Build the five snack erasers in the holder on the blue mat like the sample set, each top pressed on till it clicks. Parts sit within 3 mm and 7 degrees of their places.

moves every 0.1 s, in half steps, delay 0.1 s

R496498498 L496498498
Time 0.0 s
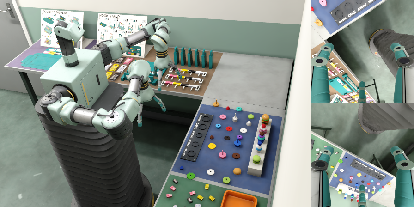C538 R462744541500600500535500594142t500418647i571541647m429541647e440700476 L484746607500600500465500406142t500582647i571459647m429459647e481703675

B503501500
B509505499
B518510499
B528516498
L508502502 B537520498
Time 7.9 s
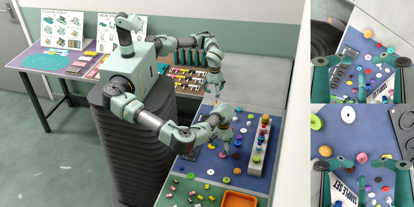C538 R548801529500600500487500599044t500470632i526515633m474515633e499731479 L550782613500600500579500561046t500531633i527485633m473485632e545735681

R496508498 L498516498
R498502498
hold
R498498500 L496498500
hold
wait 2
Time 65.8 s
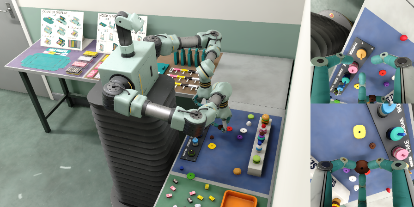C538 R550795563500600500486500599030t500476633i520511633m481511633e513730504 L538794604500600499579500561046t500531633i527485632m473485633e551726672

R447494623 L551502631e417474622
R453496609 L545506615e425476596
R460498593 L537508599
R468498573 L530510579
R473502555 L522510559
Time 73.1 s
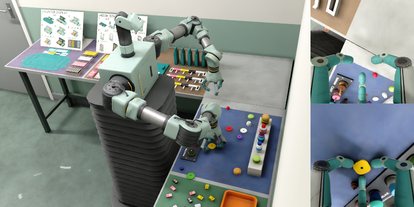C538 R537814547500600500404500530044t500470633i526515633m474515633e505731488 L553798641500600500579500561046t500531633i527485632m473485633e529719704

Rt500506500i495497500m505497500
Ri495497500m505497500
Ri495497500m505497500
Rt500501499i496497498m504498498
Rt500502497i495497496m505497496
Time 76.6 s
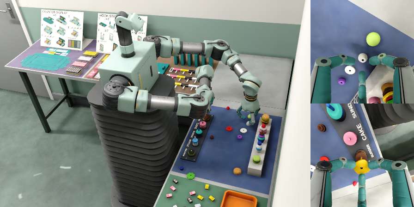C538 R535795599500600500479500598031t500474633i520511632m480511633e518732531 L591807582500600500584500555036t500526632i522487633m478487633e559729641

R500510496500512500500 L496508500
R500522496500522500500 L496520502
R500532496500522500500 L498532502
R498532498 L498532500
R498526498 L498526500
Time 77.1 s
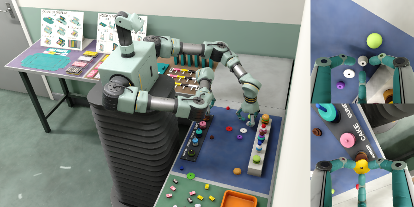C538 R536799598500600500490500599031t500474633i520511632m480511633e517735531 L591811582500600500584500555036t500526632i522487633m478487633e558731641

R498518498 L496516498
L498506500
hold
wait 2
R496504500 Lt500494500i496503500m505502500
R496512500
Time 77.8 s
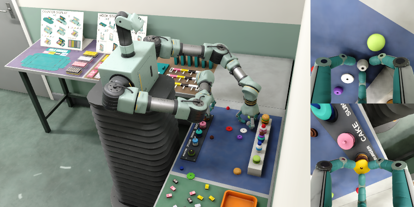C538 R536803598500600500490500599031t500474633i520511632m480511633e516738531 L591814582500600500584500555036t500526632i522487633m478487633e558734640

R496520500 Lt500495500i496503500m505503500
R498520500i484488489 Lt500497500i496502500m505503500
R498516500 Lt500497500i496502500m505503500
R498510498 Lt500502500i495502500m500500499
Lt500499499i496502498m504503497
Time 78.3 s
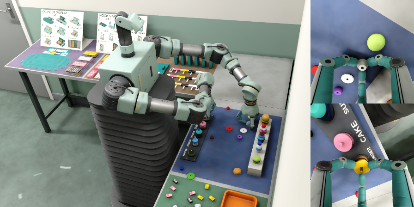C538 R536807599500600501490499599031t500474633i520511633m480511633e515740532 L591814582500600500584500555023t500520633i517491633m484490634e558734640

Lt500493496i490505493m511507492
Lt500490494i489506491m514508491
Lt500492495i491505493m510506493
Li490505493m511507493
Lt500492495i489506492
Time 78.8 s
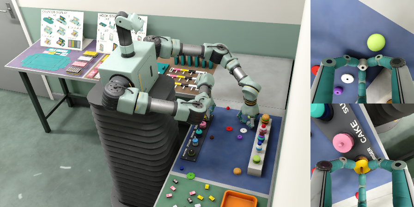C538 R536808598500600501490499599031t500474633i520511633m481511633e515741531 L591814582500600500584500555021t500520632i516492632m485491632e558734640

Lm511508492
Rt500511494i487491491m513492491
Rt500504498i495497497m505497497
R498498500500498500500t500499500i501500500m499500500
Rt500498500i502501500m498501500
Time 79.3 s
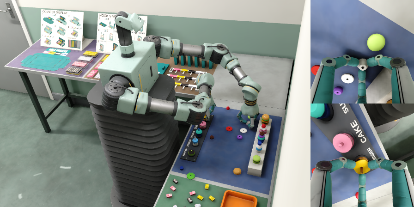C538 R536808598500600500490500599032t500474633i520511633m481511633e515741531 L591814582500600500584500555021t500520632i516492632m485491632e558734640

R498496500500500500500t500496500i503502500m497502500 L496496500
R498488498t500495500i504503500m496503500 L496488500
R496478498t500496500i506504500m494504500 L496478500
R492460490i504503500 L494460498t500491495i488505492m510509493
R487444478 L486444494
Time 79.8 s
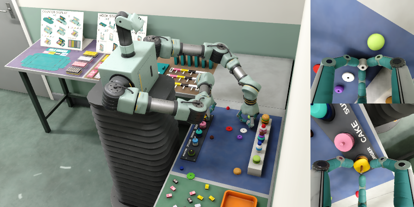C538 R536806598500600500490500599044t500469633i526514633m475515633e515740531 L591813582500600500584500555021t500520632i516492632m485491632e558733641

R475438449 L462432483
R458446417 L437428474
R443464384t500501500 L407434462500498500500
R434480364500498500500 L389444453500496500500
R430494354e454502357 L375458449i489506492
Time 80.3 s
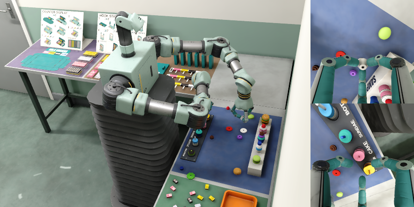C538 R528795583500600501490499599046t500469633i527516633m473516633e515734517 L580799577501600500583499555020t500520632i516492632m485492633e559726643

R428500352e440504354 L371468447500496502500
R428504352498498502500e428504358 L369478447500496502500t500490494i487507491m512509491
R430504354e416498360 L367484447500494502500t500491494i489506492m510508492
R430508354e402492361 L367488447
R430510354500498500500 L369490447500496500500
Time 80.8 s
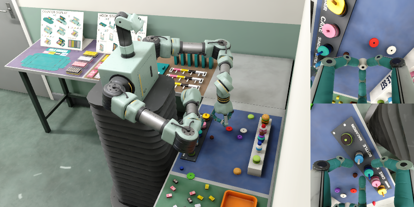C538 R513796550500600500488500599046t500469633i527516633m473516633e502734484 L551793565500600500581500558020t500520632i516492632m485492633e560725636

R432514360 L375494451500496500500
R437518372 L381496453500496500500
R445524391498498502500 L397498459
R454528409 L411498466500498502500
R468532433 L431500474500498502500
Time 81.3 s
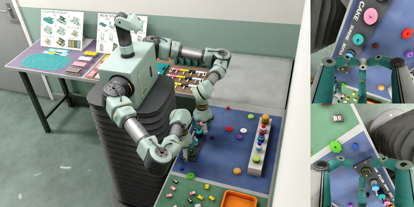C538 R499800521500600501487499599046t500469633i527516633m473516633e475732458 L525792554501600500580499560020t500520632i516492632m485492633e557730618

R477536455 L446502481
R489530478 L464504489500498500500
R496522494 L478504495
hold
hold
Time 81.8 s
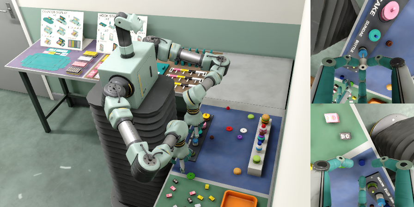C538 R495807513500600500486500599046t500469633i527516633m473516633e463734452 L516794551500600501579500561020t500520632i516492632m485492633e554733609

R500498502
hold
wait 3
R500496506 L500498506
hold
hold
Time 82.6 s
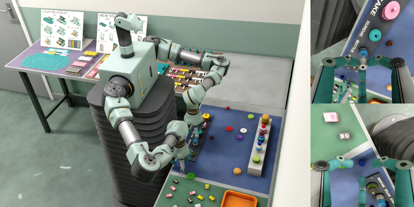C538 R495807513500600500487500599046t500469633i527516633m473516633e463734453 L516794551500600500579500561020t500520632i516492632m485492633e554733609

hold
hold
R500508502t500507500i495497500m505497500 L500508502
R502516500t500509500 L502518504
R500524500t500506500i495497500m505497500 L502528504
R500524502t500503500i495497500m505497500 L500528504
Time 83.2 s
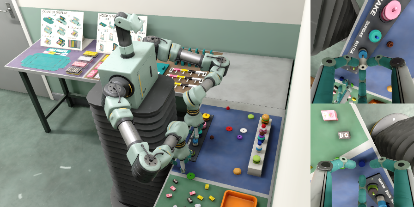C538 R496809513500600500487500599035t500476633i523513633m477513633e463735453 L516796551500600500579500561020t500520632i516492632m485492633e554734609

R498520504t500502498i495497497m505497497 L498522504
R500512502t500501500i498499500m502499500 L498514502m509509493
Rt500502498i494497497m506497497
R498500502t500500501i500500501m500500501
hold
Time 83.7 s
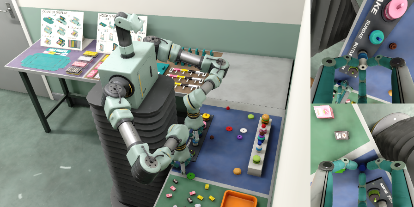C538 R496813513500600500486500599024t500479631i517510631m483510631e463737454 L516800551500600500579500561020t500520632i516492632m485492633e553737610

Rt500499501
hold
Rt500504500i497498500m503498500 L500500504
Rt500505500i496497500m504497500 L500506504
Rt500505500i496497500 L500514504
Rt500504500i496498500m504498500 L498518502
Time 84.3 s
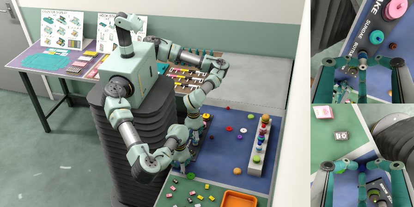C538 R496813513500600500486500599021t500482633i516509633m484509632e463738454 L516800551500600500579500561020t500520632i516492632m485492633e553737610

Rt500504500i495498500m504498500 L498520502
Rt500504500i495498500m504498500 L498514502
Rt500499500i498499500m500499500 L498510502
Rt500503497i495497496m505497496
hold
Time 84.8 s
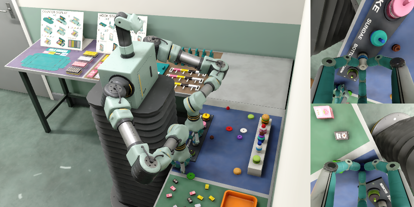C538 R496813513500600500486500599013t500486633i512507634m487507633e463737454 L516804551500600500579500561020t500520632i516492632m485492633e553740610

Rt500504498m506497497
Ri494497497 L500498504
Rt500505498i493497496m506496496 Li490507493
Rt500506497i492496495m507495495
Lt500490493i489508492m510509492
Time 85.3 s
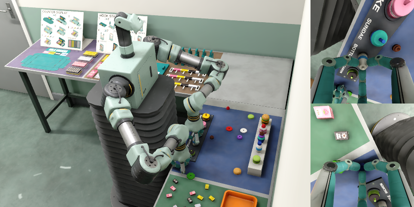C538 R496813513500600500487500599012t500486633i512506633m488507633e463737454 L516805551500600500579500561020t500520632i516492632m485492633e553740610

Rt500507496i491495494m508494494 Lt500493495i492505494m507507495
Rm509494494 Lt500498498i497502498m502502498
Rt500508495i490495493m510493493 L498500502500502500500t500501500i501500500m499500500
R500492504i489494492m510493492 Lt500502500i502499500m498499500
R500484504e506486498 L498498502500500500500t500504500i503498500m497498500
R500468504t500509494i487494491m511492491 L500490504t500505500i504497500m496498500
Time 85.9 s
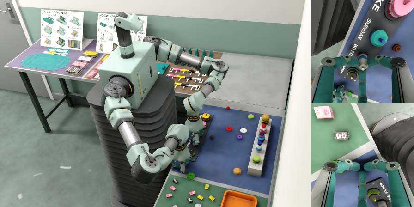C538 R496812513500600500487500599012t500486633i512506633m488507633e463737454 L516805551500600500579500561023t500521632i517492632m484491632e553740610

R502452506 L502480504t500507500i508495500m491494500
R508436518t500510493i486493490m513491490 L510464508
R515426534 L526454515i505496500
R528426559t500511492i485492488m514490488 L557460532m498499500
R538436579 L591476548
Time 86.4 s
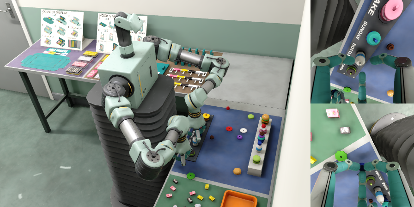C538 R498801516500600500486500599012t500486633i512506633m488507633e467732454 L519799552500600500579500561042t500529632i525486632m475485632e554737612

R546452595500500500500t500513491i484492487m515490487 L620492565
R549466601i483491487m516489487e604496575 L634500572
R549478599i482491486m516489486e596498579 L634506572
R546486591 L624510567
R538492581t500514490i482491485m517488485 L609516559
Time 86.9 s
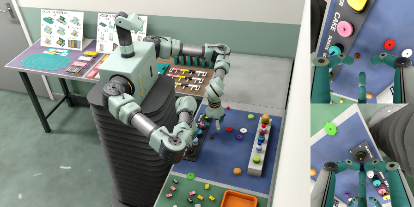C538 R508792537500600500487500599011t500486633i512506633m488507633e489729468 L546798566499600500579500561043t500529632i525485632m475486632e559730632

R532496569 L591522548
R527498555 L565530536
R519500543 L543534523
R511502528 L522530513
R506504516 L508522504
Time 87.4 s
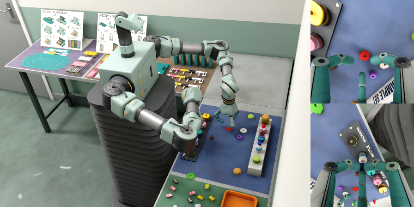C538 R515792550500600500487500599011t500486633i512506633m488507633e501730481 L563805575499600500579500561043t500529632i525485632m475486632e558731644

hold
hold
L498498500
hold
R498498500
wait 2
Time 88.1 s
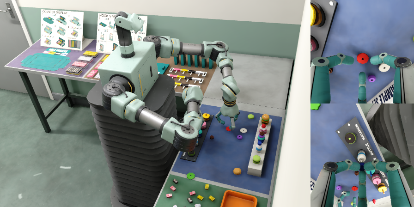C538 R516792552500600500487500599011t500486633i512506633m488507633e502731483 L564807576500600500579500561043t500529632i525485632m475486632e558732644

L496496498
R496498498
hold
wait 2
R498508500 L498510498
R500518498 L500522498
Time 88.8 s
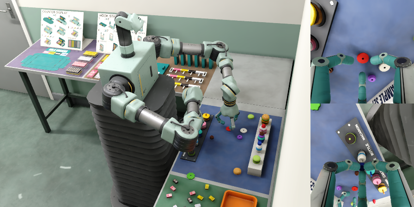C538 R516793552500600500487500599011t500486633i512506633m488507633e502731483 L564807575500600500579500561043t500529632i525485632m475486632e558732644

R500526498 L498532498
R500526498 L498532500
R498522500t500514489i482492485m516487485 L498526500
R496514500 L498516500
R496506500 L498506500
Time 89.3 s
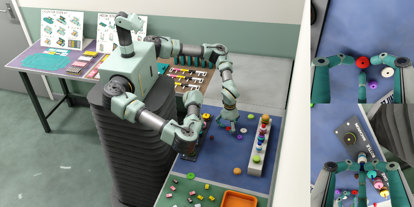C538 R516798551500600500487500599011t500486633i512506633m488507633e501734483 L564813575500600501579500561043t500529632i525485632m475486632e557736643

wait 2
L498498500
hold
Rt500516487i479490482m519485481 Lt500495500i497502500m503502500
R498500500t500523480i472486471m526482470 Lt500494500i496502500m504502500
R498502500t500523479i471485469m527482468 Lm504502500
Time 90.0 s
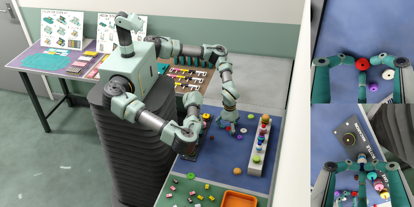C538 R516799551500600500487500599011t500486633i511506633m488507633e501735483 L564815575500600500579500561039t500527632i524486632m476486632e557737643

Rm527481468 Lt500497500i496502500m504502500
R498502500 Li496502500m504502500
R498504500 Lt500498500i496502500m504502500
R498510500 Lt500497500i496502500m504502500
R498514500 Lt500498498i496503497m505503497
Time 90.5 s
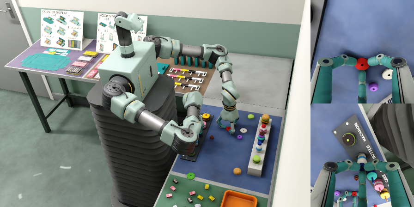C538 R516799551500600500487500599011t500486633i512507633m488507633e501735483 L564814575500600500579500561029t500523632i519489633m481489633e557737643

R498518500 Lt500498498
R498522500 Li495503497
R498526500t500523480i471484468m528483468 Lt500496498i494502497m505503497
R496528500 Li493503497m506503497
R496532500 Li492503496m506504496
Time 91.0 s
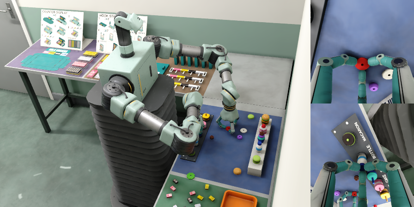C538 R516800551501600500487500599012t500486632i512507632m488508632e500736483 L564814575500600500579500561029t500523632i520490632m482489632e557737643

R496534500 Lt500495497i491504495m507505495
R496536500 Lt500494497i490504495m508505495
Li490504494
Lt500493496i489505493m509506494
hold
Rt500523483i471484471m528483471 Lt500492495i488505492m511507493
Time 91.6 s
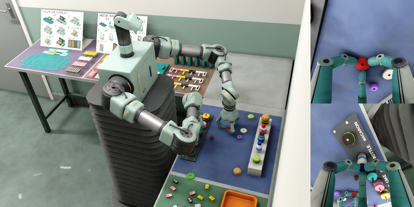C538 R516800551501600500487500599012t500486631i512507631m488508631e500736483 L564814575500600500579500561028t500523632i520490632m482489632e556737642

Lt500491495i487506492
Li486506492m512507492
Li485507491m513508492
Lt500490494i485507490m513508491
Li484507489m514509490
Lt500489493i483507489
L502500500t500488493i482508488m515510489
hold
Lt500487492i481509487m516511488
hold
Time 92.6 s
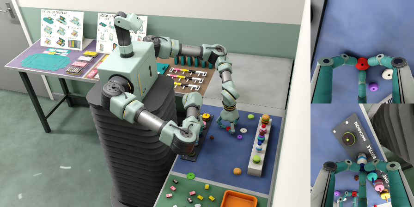C538 R516800551501600500487500599012t500486631i512507631m488508631e500736483 L564814575500600500579500561028t500523632i520490632m482489632e557737642

Li480509486m517511487
Lt500486491i479509485m518512486
R496528500
R496520500 Lt500485491i478510484m519513485
R496510500
R496500500 Lt500484489i477511482m520513483
R496494500
R496492500t500523481i471484469m528483469 Lt500483489i475511481m521514482
R496490502
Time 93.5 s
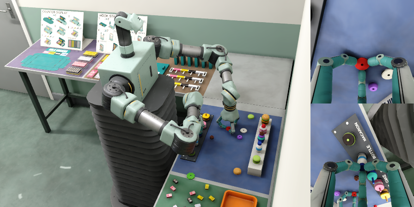C538 R516800551500600500487500599012t500486632i512507633m488508633e501736483 L564814575500600500579500561028t500523632i520490632m482489632e557737642

Lt500482488i474512479m522515481
hold
Li473512478m523516480
R498498500i471483467m528483468 Lt500481487i473512477m523516479
hold
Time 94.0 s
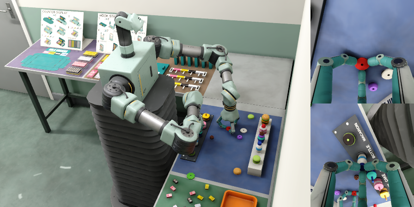C538 R516798551500600500487500599011t500486633i512507633m488508633e501735483 L564814575500600500579500561028t500522632i520490632m482489632e557737643

R498502498 Lt500480486i472513476m524517477
R498508498 Li471513475
R498512498 Lt500479485i471513474m525517476
hold
Li470514473m526518475
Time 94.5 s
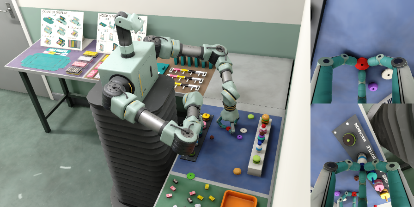C538 R516799551500600500487500599011t500486633i512507633m488508633e500736483 L564814575500600500579500561028t500522632i520490632m482489632e557737643

Lt500478484i469514472m526518474
hold
hold
Rt500513491i483490486m517490486 L498490500t500480486i471512476m523517478
R498502500500498500500t500500499i499500500m501500500 L496478500t500482488i473511479m521516481
Rt500498500i501501500m499501500 L494456502t500484489i475510481m519515483
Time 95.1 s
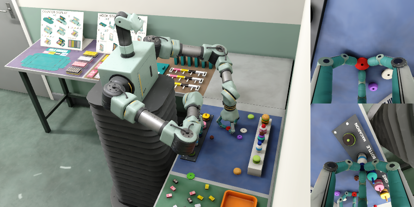C538 R516799551500600500487500599012t500486633i512507633m488508633e500736483 L564814575500600501579500561028t500522633i520490632m482489632e557737643

R498500498500500500500t500497500i502502500m498502500 L488436508t500485490i476509483m518514485
R498494498t500496500i504502500m496502500 L467422525i477508484m517514486
R502486500t500493500i508504500m492504500 L443418545t500486491i478508485m516513487e505450550
R516474502500502500500t500489500i511506500m490505500 L418432564
R536468507500506500500i508505500 L404450576t500487491i480508486
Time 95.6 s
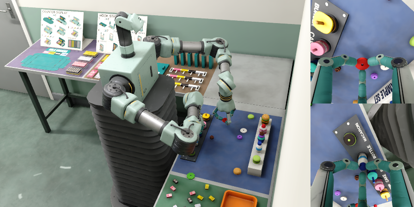C538 R517799551500600500486500599024t500480633i517510632m483511633e500735483 L558800580500600500579500561028t500523633i519489632m481490633e558729648

R566472508500510500500t500495500 L406472576
R590484510500512500500t500499500 L416486566
R614494513500514498500 L433496552i481507487m516512487
R628500513500516498500 L445500541t500487492
R636504514500518498500 L463502525
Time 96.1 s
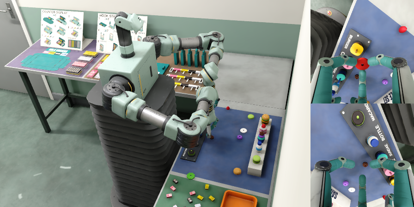C538 R535795553500600500495500600038t500473633i524514633m477514633e505731488 L540795595500600500579500561028t500523632i519489632m481490633e555727662

R636508514500518500500 L476504515
R628514513500518498500 L488504506i484511488m516511487
R618520513500516498500
R600526511500514498500
R580534508500510498500
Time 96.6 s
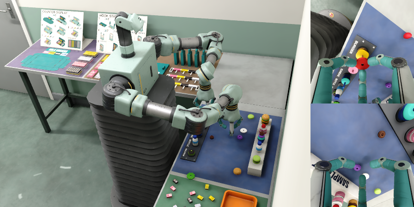C538 R564798556499600500508500600039t500473633i524514633m477514633e513730505 L536796598500600500579500561028t500523632i517487632m481491633e554728664

R554538505500508498500
R532540503
R514530500 Li485512488m516510488
R502522498
hold
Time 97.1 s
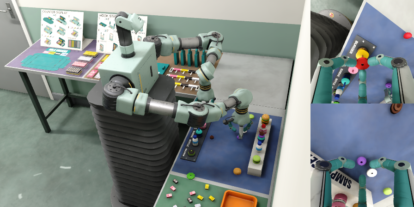C538 R574806558499600500513500599039t500473633i524514633m477514633e516734519 L536796598500600500579500561028t500523633i517487632m481491633e554728664

hold
hold
hold
Li485513488m517509487
L496496500
hold
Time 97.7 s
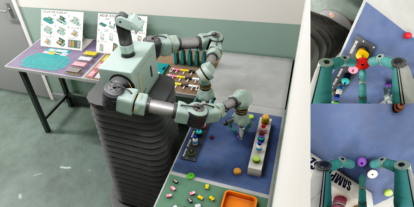C538 R574807557500600500512500599039t500473633i524514633m477514633e516735520 L536796598500600500579500561028t500523633i518487632m481491633e554728664

hold
L496498498i486514488
hold
hold
R496508498 L498508498
R496518498 L498518498
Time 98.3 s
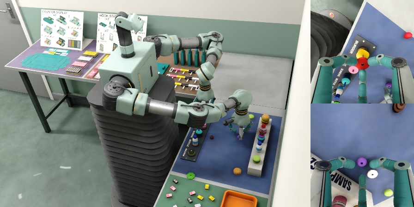C538 R574807557500600500512500599039t500473633i524514633m477514633e516735520 L535796598500600500579500561028t500523633i519490632m481491633e554728664

R496528498 L498528498
R496530500 L496530498
R496524500 L496524500
R496516500 L498514500
L498506500
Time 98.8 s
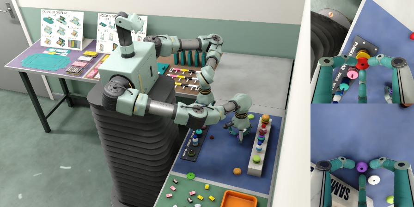C538 R574813557500600500512500599039t500473633i524514633m477514633e515738522 L535802598500600500579500561028t500523633i519490632m481491633e554732664

hold
hold
hold
Rt500505500i496498500m504497500 L498508498
Rt500506500 L498516498
Ri496497500m505497500 L496520500
